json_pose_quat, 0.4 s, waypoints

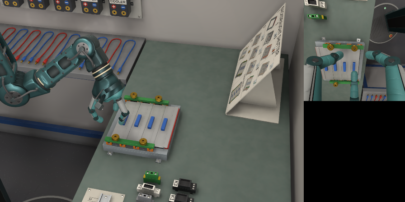R 402 -87 165, 1 0 -100, -57 82 0, 60, tips 0 -38 153, 33 19 153, -33 19 153. Base. Camera 337 -1016 1022, 16 74 -66, 97 -24 -4
{"arm": {"position": [0.402, -0.087, 0.165], "rotation": [0.003, -0.300, 0.954, 0.000], "gripper": 0.060, "thumb": [0.000, -0.038, 0.153], "index": [0.033, 0.019, 0.153], "middle": [-0.033, 0.019, 0.153]}, "base": [0.000, 0.000, 0.000]}

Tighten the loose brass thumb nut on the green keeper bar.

{"done": true}
